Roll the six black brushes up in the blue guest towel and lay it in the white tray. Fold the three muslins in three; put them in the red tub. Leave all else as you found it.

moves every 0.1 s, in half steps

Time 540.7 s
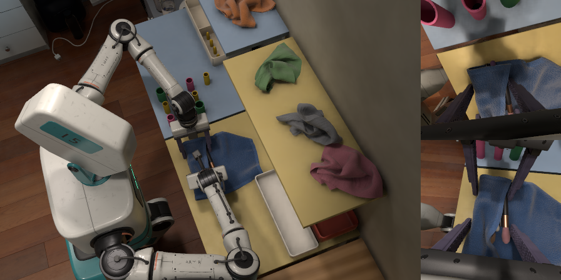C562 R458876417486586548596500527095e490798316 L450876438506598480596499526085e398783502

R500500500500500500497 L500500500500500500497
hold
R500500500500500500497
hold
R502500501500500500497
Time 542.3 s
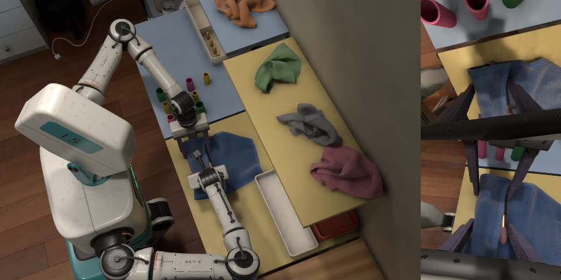C562 R458875418485586548596500529081e490798316 L450876438506598480596499528079e398783502

R502500501500498500497 L498500499500496500507
R502500501500498500500 L498500499500496500507
R499500502500496500497 L499500502500498500497
L499500502
R500500500500498500497 L500500500500498500500
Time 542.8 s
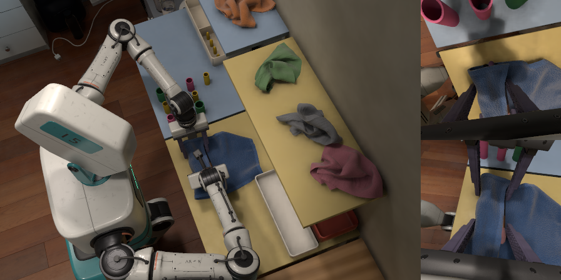C562 R458876418484586548595501531072e490798316 L450876438507598480595499530073e397783502

R502500501500498500500 L498500499500498500497
R502500501500498500497 L498500499500498500500
R500500500500498500500 L497500500500498500497
R500500500500498500497 L499500502500498500500
R502500501500498500500 L499502502500496500497
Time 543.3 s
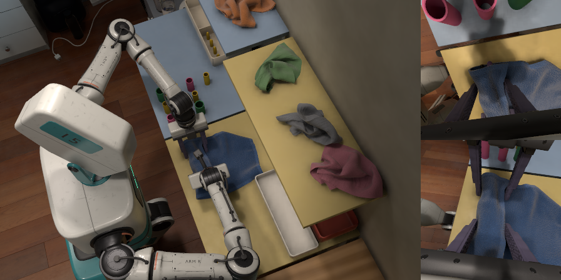C562 R458876418483586547594501533066e490798316 L449876438507598480595499532064e397783503

R502500501500498500497
R502500501500498500500 L498500499500498500497
R500500500500498500497
R499500502500498500500 L498500499500498500497
R500500500500498500497
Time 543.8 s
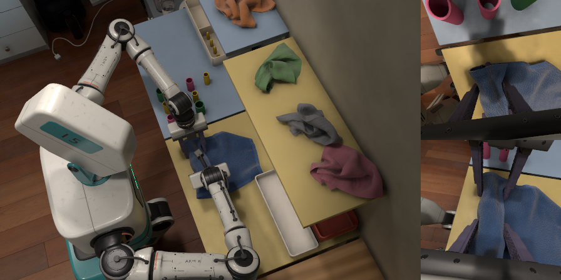C562 R458876418482587547594501535058e490798317 L449876438508598481594499535058e397783503

R500500500 L500500500500500500497
R500500500500500500497
L500500500500500500497
hold
L500500500499500502497
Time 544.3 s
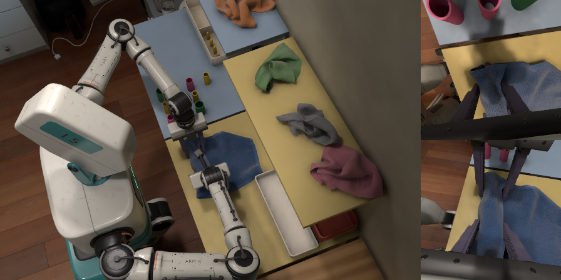C562 R458875418482586547594501535055e490798317 L449876438508598480594499535050e397783503

hold
hold
hold
hold
hold
R500500500500500500497 L500500500502500501497
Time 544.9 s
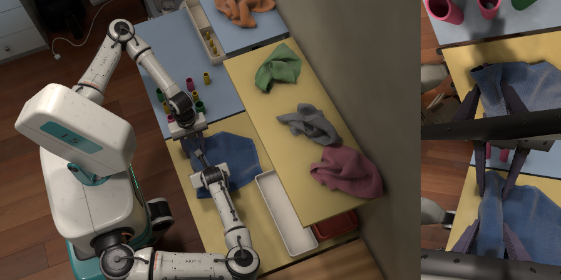C562 R458875418482586547594501535055e490798317 L449876438507598480594500535050e397783503

hold
L500500500
hold
hold
L500500500500500500497
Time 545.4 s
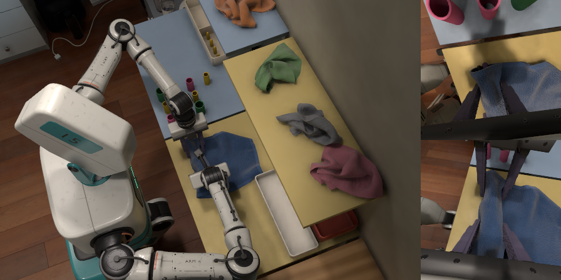C562 R458875418482586547594501535053e490798317 L449876438507598481594500535046e397783502

hold
hold
R502502501501500498497 L498502499500500500497
hold
hold
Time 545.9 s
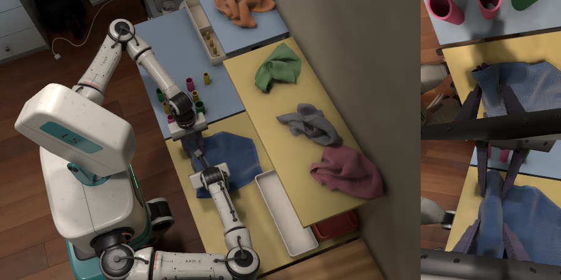C562 R458875418482586547593500536053e490798316 L449876438507598481594500535044e397783502

R500500500
hold
hold
R500500500500500500497 L502500501500500500497
hold
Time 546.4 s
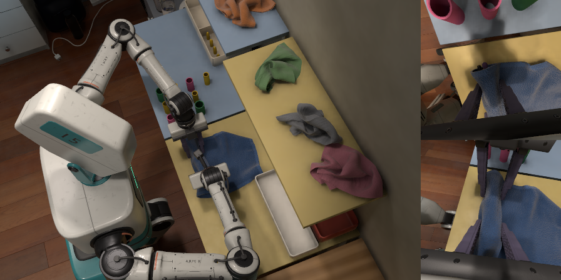C562 R458876418482586547593500535047e490798316 L449876438507598481594500535042e397783502

hold
hold
hold
hold
hold
hold
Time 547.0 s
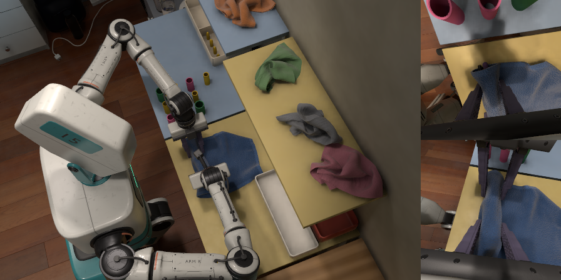C562 R458875418482586547593500535047e490798316 L449876438507598481594500535041e397783502

hold
hold
hold
hold
hold
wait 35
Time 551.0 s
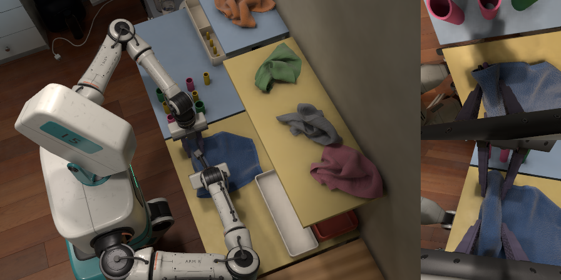C562 R458875418482586547593500535047e490798316 L449876438507598481594500535041e397783502

hold
hold
R500500500500500500497 L500502500500502500497
hold
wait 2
R500500500500500500497
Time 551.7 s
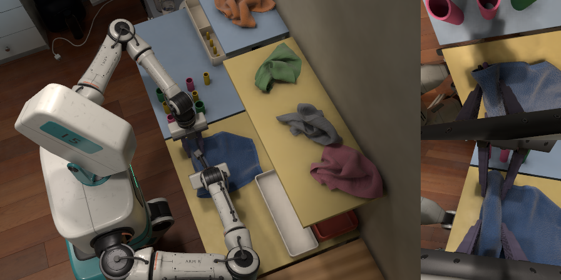C562 R458875418482586547593500536042e490798316 L449876438507598480594500534041e397783502

hold
L499500502500500500508
hold
L500502500500500500508
hold
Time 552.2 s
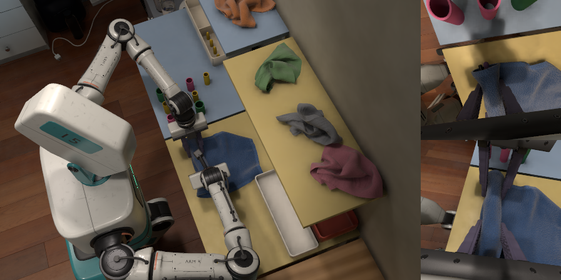C562 R458875418482586547593500536042e490798316 L449876438507598480594500535039e397783503

L500502500
hold
hold
hold
hold
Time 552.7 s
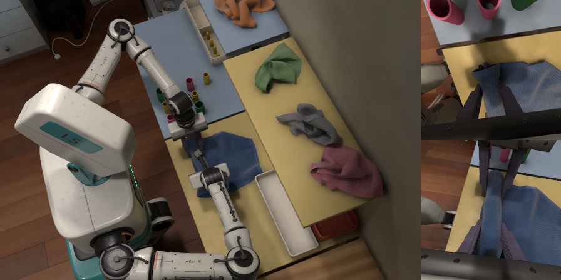C562 R458875418482586547593500536042e490798316 L449876438507598480594500534039e397783503

hold
hold
hold
hold
hold
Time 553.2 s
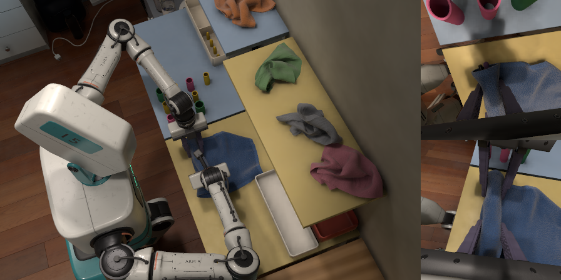C562 R458875418482586547593500536042e490798316 L449876438507598480594500534039e397783503

hold
hold
hold
hold
R502500501500502500497 L500502500500500500508
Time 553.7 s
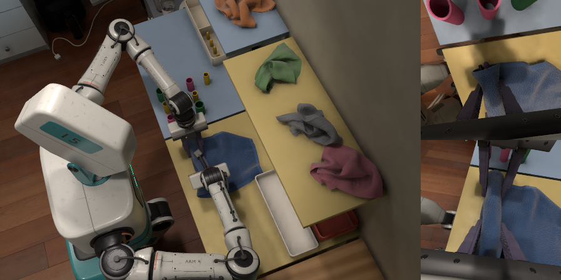C562 R458875418482586547594500535042e490798316 L449876438507598480594500535039e397783503

hold
hold
hold
R500502500500500500497
L500502500501500498508
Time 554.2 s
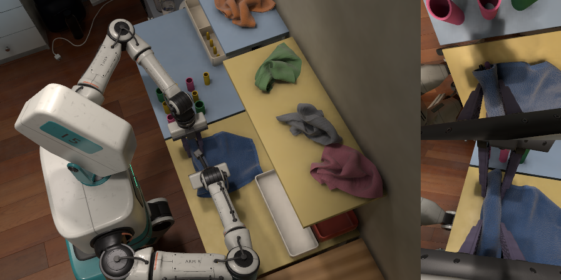C562 R458875418482586547594500535039e490798316 L449876438507598480594500535037e397783503

hold
L500500500500500500508
hold
L502502501500500500490
L502502501500500500490
